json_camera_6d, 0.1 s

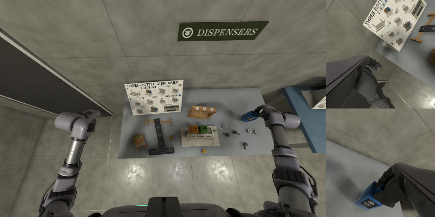R 678 38 792, 0 36 93, 37 -87 33, 15, tips 15 32 124, 22 61 125, 5 63 125, -11 40 61, -27 38 55. L -410 90 691, -22 56 80, -24 77 -60, 96, tips 15 12 123, 26 -105 124, 5 -106 125, -16 -106 122, -40 -102 103. Base. Camera 917, 0 -36 -93
{"right": {"position": [0.678, 0.038, 0.792], "rotation": [-0.928, -0.346, 0.138, 0.372, -0.866, 0.334], "gripper": 0.015, "thumb": [0.015, 0.032, 0.124], "index": [0.022, 0.061, 0.125], "middle": [0.005, 0.063, 0.125], "ring": [-0.011, 0.040, 0.061], "little": [-0.027, 0.038, 0.055]}, "left": {"position": [-0.410, 0.090, 0.691], "rotation": [0.948, 0.318, 0.033, -0.236, 0.767, -0.597], "gripper": 0.096, "thumb": [0.015, 0.012, 0.123], "index": [0.026, -0.105, 0.124], "middle": [0.005, -0.106, 0.125], "ring": [-0.016, -0.106, 0.122], "little": [-0.040, -0.102, 0.103]}, "base": [0.000, 0.000, 0.000]}

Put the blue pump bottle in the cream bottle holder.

{"right": {"position": [0.649, 0.043, 0.782], "rotation": [-0.957, -0.270, 0.103, 0.289, -0.892, 0.346], "gripper": 0.000, "thumb": [0.020, 0.071, 0.104], "index": [0.020, 0.041, 0.116], "middle": [0.005, 0.044, 0.115], "ring": [-0.011, 0.040, 0.059], "little": [-0.027, 0.038, 0.053]}, "left": {"position": [-0.411, 0.090, 0.691], "rotation": [0.947, 0.318, 0.035, -0.236, 0.767, -0.597], "gripper": 0.096, "thumb": [0.015, 0.012, 0.123], "index": [0.026, -0.105, 0.124], "middle": [0.005, -0.106, 0.125], "ring": [-0.016, -0.106, 0.122], "little": [-0.040, -0.102, 0.103]}, "base": [0.000, 0.000, 0.000]}
